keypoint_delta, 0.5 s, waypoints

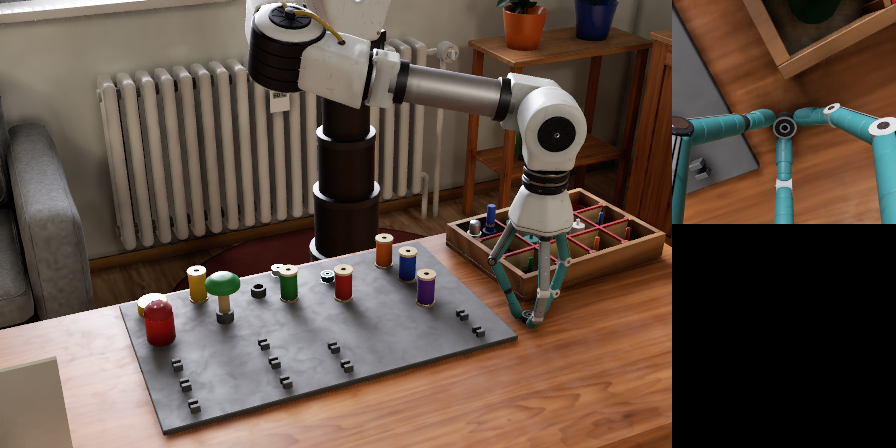R 274 681 1018, 0 100 0, 87 0 -50, 20, tips 0 -16 199, 15 8 200, -14 8 199. Base. Camera 1534, 0 46 89, 100 1 0

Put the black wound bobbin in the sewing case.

R500500500516499490483499509t500512496i485491494m514491494 B500500500
